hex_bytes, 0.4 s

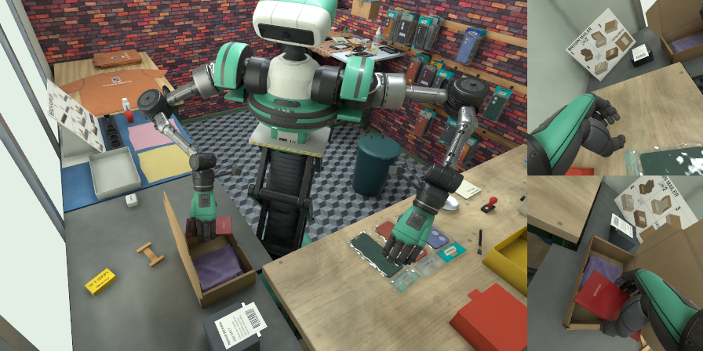R -160 757 658, -8 99 12, 13 13 -98, 63, tips 15 7 125, 22 85 125, 4 85 125, -12 86 122, -28 82 109. L 348 650 498, -3 100 9, 64 -5 77, 28, tips 15 -25 124, 21 -69 125, 4 -68 125, -12 -69 122, -28 -70 109. Base. Camera 869, 1 63 77, 100 -2 0

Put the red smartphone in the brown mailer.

8299698157B9842B6F7E6800800800800800800800800800800800800800800800800800800800800800B4F800800800800800800800800800800800800800800800800800800
